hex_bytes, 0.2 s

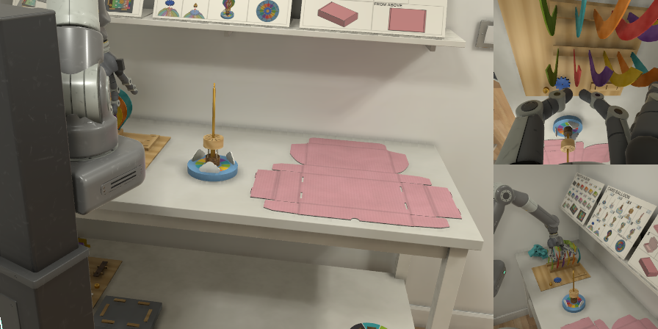R -379 506 1488, 12 99 7, 15 -8 99, 11, tips 0 -18 175, 30 125 157, 0 16 178, -30 125 157. Base. Camera 666, 2 41 91, 100 -5 0

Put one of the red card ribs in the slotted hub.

85D7F287C800800800ED1800800800800800800800800800800800800800800800
